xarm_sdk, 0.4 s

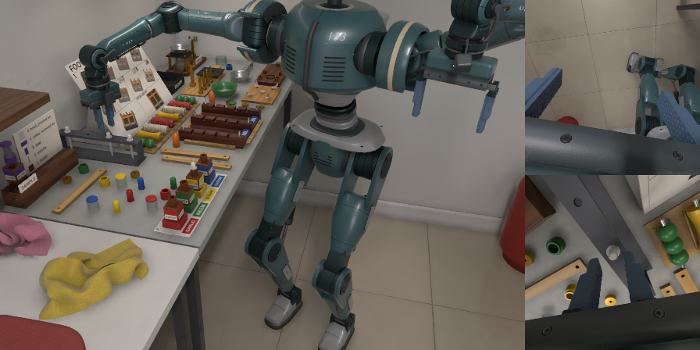R 389 -557 119, 0 0 -100, -100 -1 0, 27. L 305 396 373, 0 0 -100, 0 -100 0, 110. Base. Camera 1174 567 753, -70 -48 -53, -57 82 1
right.set_servo_cartesian([389.4, -556.7, 118.8, -179.8, -0.1, -89.3])
right.set_gripper_position(207)
left.set_servo_cartesian([304.7, 396.3, 372.7, -180.0, 0.0, 0.1])
left.set_gripper_position(850)
base.move(0.0, 0.0, 0.0)

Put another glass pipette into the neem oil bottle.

right.set_servo_cartesian([389.5, -556.7, 111.6, -179.8, -0.3, -89.4])
base.move(-0.1, 0.0, 0.0)
